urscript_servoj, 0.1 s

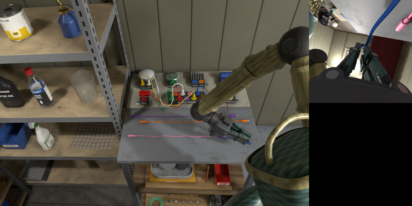R joints 132 2 32 114 -38 -100 7, 492 -147 905, -56 -74 -37, 80 -60 0, 10. Torso joints 510. Base. Camera -71 274 1845, 68 -5 -73, -17 -98 -9
servoj([2.2987, 0.0381, 0.5576, 1.9913, -0.6583, -1.7536, 0.1199])
rq_move(231)
set_torso([0.510])
set_base([0.000, 0.000, 0.0000])

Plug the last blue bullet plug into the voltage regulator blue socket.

servoj([2.3708, 0.1329, 0.5731, 1.9267, -0.6679, -1.7307, 0.0779])
rq_move(255)
set_base([0.000, 0.000, 0.0001])
